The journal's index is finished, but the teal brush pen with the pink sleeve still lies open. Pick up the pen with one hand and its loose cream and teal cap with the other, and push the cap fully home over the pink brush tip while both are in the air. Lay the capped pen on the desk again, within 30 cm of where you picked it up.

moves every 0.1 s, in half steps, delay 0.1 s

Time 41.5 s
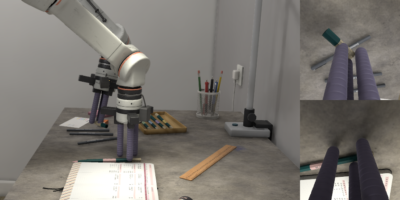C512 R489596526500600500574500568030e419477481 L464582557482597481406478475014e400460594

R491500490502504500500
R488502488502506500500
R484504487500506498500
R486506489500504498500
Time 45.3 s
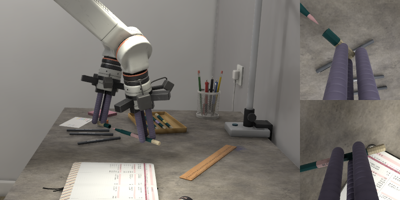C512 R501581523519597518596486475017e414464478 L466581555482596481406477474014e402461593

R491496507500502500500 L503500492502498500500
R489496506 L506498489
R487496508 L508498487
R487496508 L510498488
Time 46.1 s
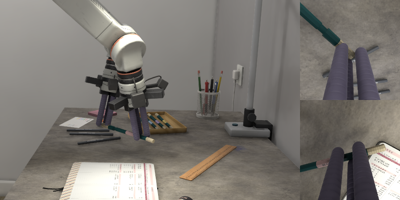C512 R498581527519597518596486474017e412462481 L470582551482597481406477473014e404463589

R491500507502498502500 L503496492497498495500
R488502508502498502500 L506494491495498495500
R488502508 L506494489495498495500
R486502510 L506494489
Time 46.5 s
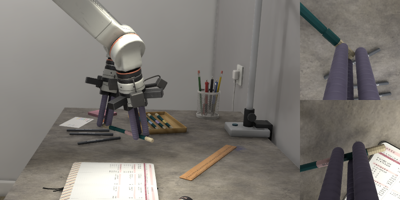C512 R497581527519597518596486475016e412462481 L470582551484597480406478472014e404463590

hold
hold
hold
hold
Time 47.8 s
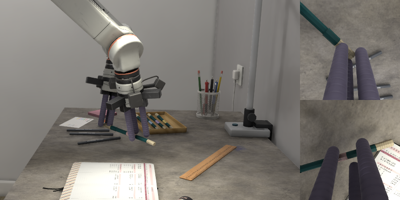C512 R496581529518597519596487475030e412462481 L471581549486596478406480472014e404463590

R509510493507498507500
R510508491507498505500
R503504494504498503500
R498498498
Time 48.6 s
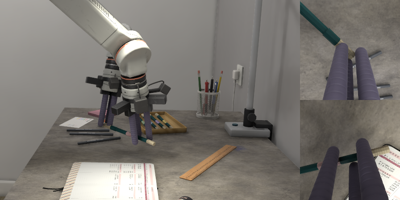C512 R498584528513596523597492476030e416466477 L471581549486596478406480472014e404463590

hold
hold
hold
hold
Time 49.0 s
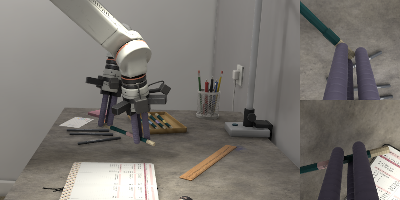C512 R498584528513597523597492476017e416466477 L471581549486596478406480472014e404463590

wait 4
R500498498
hold
hold
hold
L496498499502500500520
hold
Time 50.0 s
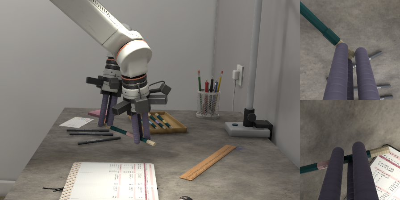C512 R498584528513597523597493476016e416466477 L471581549486596478406480472014e404463590

hold
hold
L498492502
L495484507
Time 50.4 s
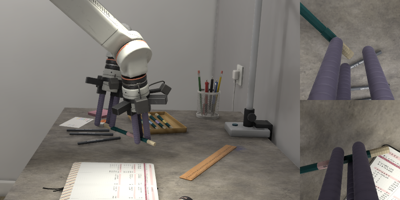C512 R498584527513596523597492476016e416466477 L471581549486597479406480472034e404462590

R496502501498498502500 L485468516500500500516
R493508505493496503500 L474452524
R488520510485490506500 L469446525
R486532514476486508500e512560535 L468454521
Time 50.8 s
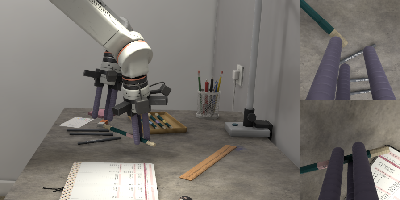C512 R498585528512597521597493478016e416468478 L468575553486597479406480472046e400458593

R483538517474484508500e517570531 L477470514
R486536514476484508500e513572529 L491486505
R490528509481490505500e510562522
R493522505489494502500e509544510
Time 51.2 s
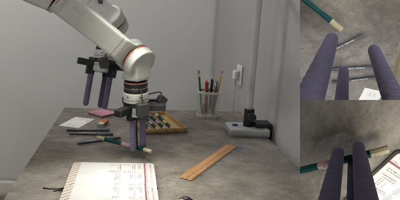C512 R495593532504600504599497490016e418480485 L464568556486597479406480472050e394452596

R496512499e508528499 L496496497
R496506497e509520493
R498502498e507516493
Re507514497
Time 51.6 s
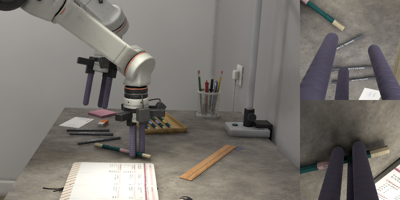C512 R494597532502600499600498493016e419485486 L464568556485597479406480472050e394452596

hold
hold
hold
R496498497500500500511
hold
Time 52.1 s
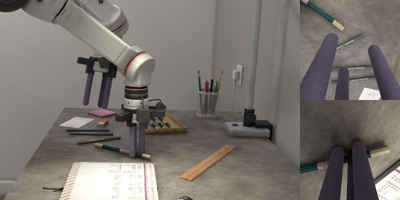C512 R494597533502600499600498493016e420485486 L464568556485597479406480472050e394452596

hold
hold
hold
hold
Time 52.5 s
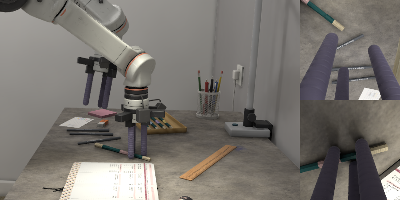C512 R494597532502600499600498493028e420485486 L464568556485597479406480472050e394452596

R498492500
R498482500
R498460498500500498532
R499434496
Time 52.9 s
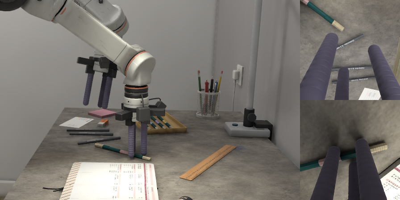C512 R494595533502600499600498493028e420484486 L464568556485597479406480472050e394452596

R496420497
R496420499
R496440497
R499466496
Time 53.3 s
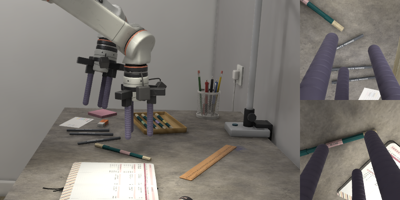C512 R494580533503600499600497493059e416474484 L464568556485597479406480472050e394452596

R498486498
hold
hold
hold
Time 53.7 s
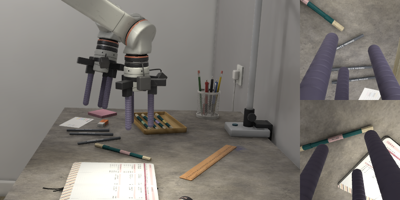C512 R494575533503600499600497493060e416472484 L464568556485597479406480472050e394452596

hold
hold
hold
hold
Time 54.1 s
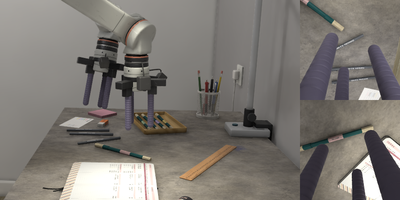C512 R494576533503600499600497493060e416472484 L464568556485597479406480472050e394452596

hold
hold
hold
hold
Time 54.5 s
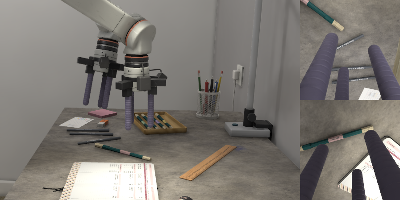C512 R494576533503600499600497493060e416472484 L464568556485597479406480472050e394452596

done
